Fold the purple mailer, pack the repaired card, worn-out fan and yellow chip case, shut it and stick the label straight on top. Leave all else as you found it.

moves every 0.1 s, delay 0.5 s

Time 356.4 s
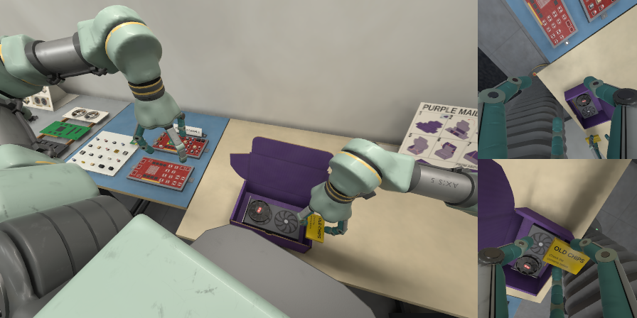C549 R553622296500600499466500406060t500449647i531514649m474514648e616562266 L458584331500600500533500594092t500554646i547473647m453473646e390537319 E531549

hold
hold
hold
R500512499
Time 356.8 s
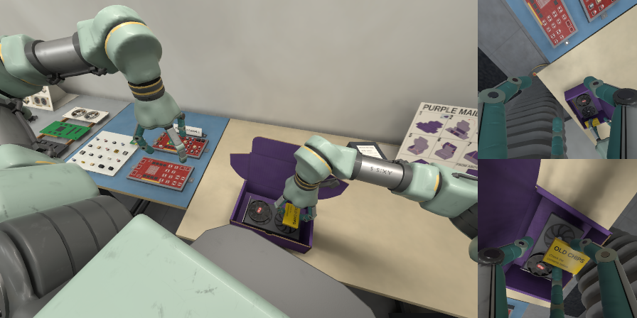C549 R543631308500600499467499406060t500449647i531514649m474514648e605568274 L458584330500600500533500594092t500554646i547473647m453473646e390537318 E531549

R501525499
R501536498
R502538498
R501530498
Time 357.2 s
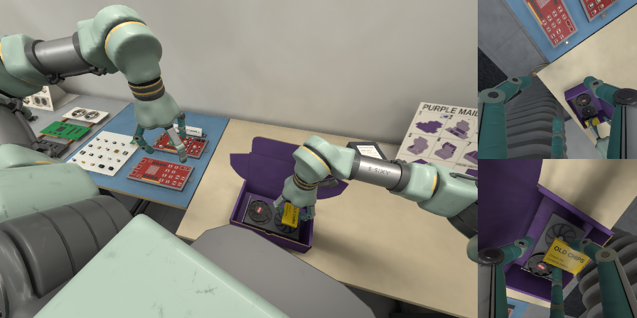C549 R543631308500600500467500406060t500449647i531514649m474514648e604568275 L458584330500600500533500594092t500554646i547473647m453473646e390537319 E531549

R501521499
R500513499
R500510499
hold
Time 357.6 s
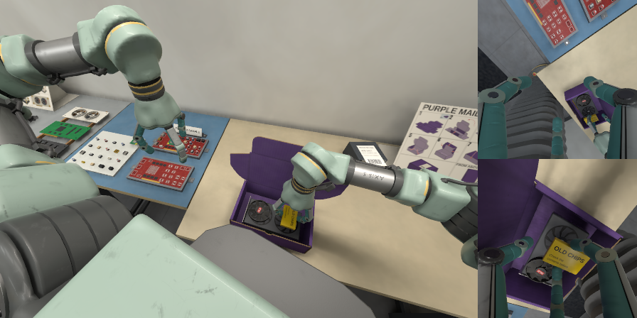C549 R543637308500600500467500406060t500449647i531514649m474514648e604572274 L458584330500600500533500594092t500554646i547473647m453473646e390537319 E531549

hold
hold
Ri506504500m491505500
Ri510506500
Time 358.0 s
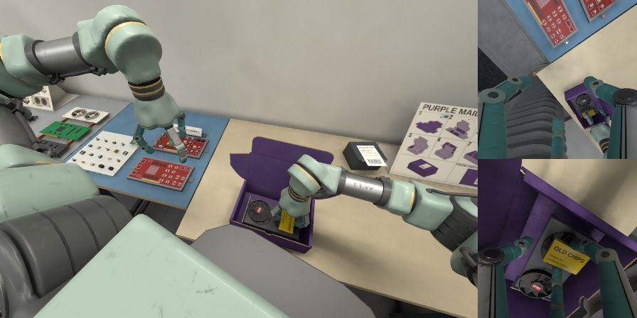C549 R543646308500600500467500406060t500449647i531514649m474514648e603578273 L458584330500600500533500594092t500554646i547473647m453473646e390537319 E531549

Rm492505500
Ri511506500m492505500
Rm497502500
Ri503500501m499500500
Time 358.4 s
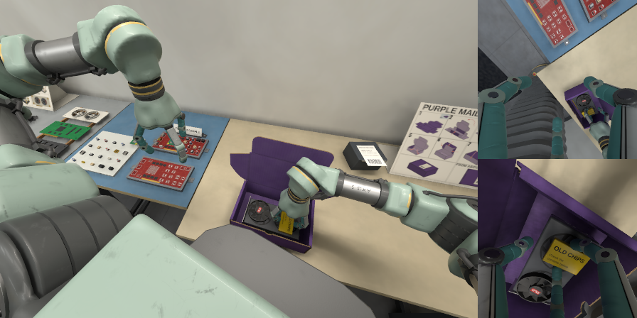C549 R543648308500600500467500406060t500449647i531514649m474514648e603579273 L458584330500600500533500594092t500554646i547473647m453473646e390537319 E531549

Ri496496501
Ri491494501
Ri491494500
R500500499
